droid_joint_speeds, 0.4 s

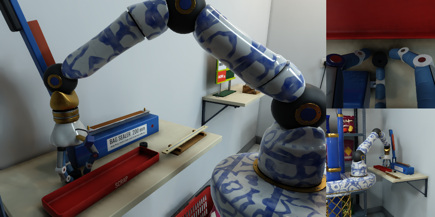R joints -27 45 14 79 -11 57 -18, 505 323 867, -1 1 -100, 48 88 0, 36, tips 0 -28 147, 22 13 146, -22 12 146. Torso joints 491. Base. Camera -2 558 1194, 61 -74 -29, -77 -64 -1

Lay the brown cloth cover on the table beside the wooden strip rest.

[0.00, -0.04, 0.01, -0.02, 0.01, 0.06, 0.00, 0.72, 0.000, 0.000, 0.000, 0.000, 0.000, 0.000, 0.000, 0.000, 0.000, 0.001, 0.000, 0.000, 0.000]
